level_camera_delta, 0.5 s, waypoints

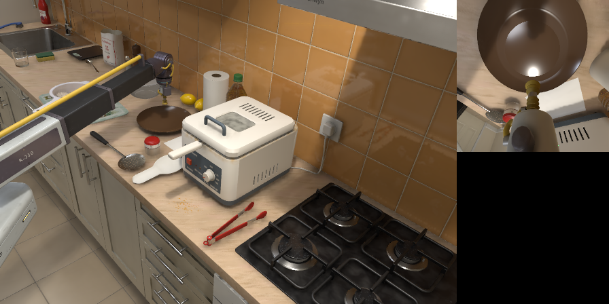R -235 768 1499, 0 100 0, 87 0 49, 40. Camera 875, 3 56 83, 100 -5 0

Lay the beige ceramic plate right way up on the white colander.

R491509519501489500500
